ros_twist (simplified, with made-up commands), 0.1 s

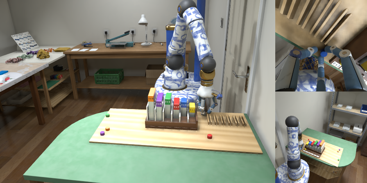R 362 168 26, 0 0 -100, 13 -99 0, 24, tips 0 -20 146, 17 10 147, -18 10 147. Base. Camera 1473 51 596, -91 -19 -38, -18 98 -5

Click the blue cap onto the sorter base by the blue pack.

twist: {linear: {x: -0.007, y: -0.006, z: 0.030}, angular: {x: 0.00, y: 0.00, z: 0.00}}
gripper: {position: 0.023}
thumb: {thumb_x: 0.000, thumb_y: 0.000, thumb_z: 0.000}
index: {index_x: 0.000, index_y: 0.000, index_z: 0.000}
middle: {middle_x: 0.000, middle_y: 0.000, middle_z: 0.000}
cmd_vel: {linear: {x: 0.000, y: 0.000}, angular: {z: 0.00}}
